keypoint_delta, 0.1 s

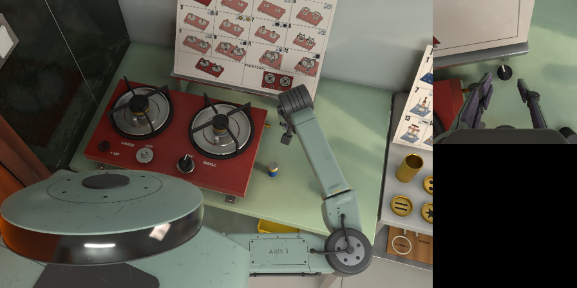R 184 1099 680, 15 94 31, 90 0 -44, 50. Base. Camera 1918, -4 87 49, 100 5 0

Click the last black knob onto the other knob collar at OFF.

R501503502499500500499500500 B500500500
